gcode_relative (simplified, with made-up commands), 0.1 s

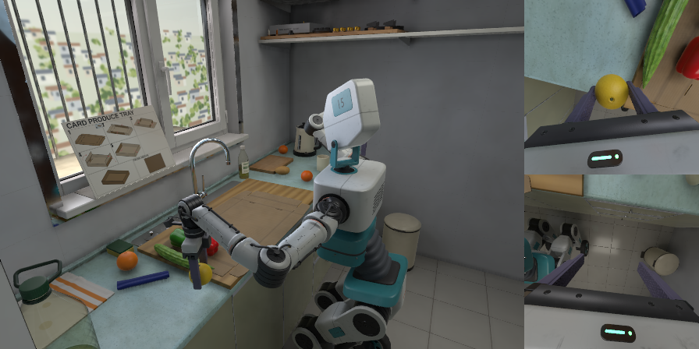R 138 -506 213, 0 0 -100, 0 -100 0, 128. L 362 523 77, 0 -1 -100, 43 -90 1, 71. Base. Camera -258 1123 761, 49 -79 -37, -86 -52 -3

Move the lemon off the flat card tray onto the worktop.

T2 G91 G1 X-0.4 Y3.6 Z-13.6 A0.0 B0.0 C0.0 S66.3
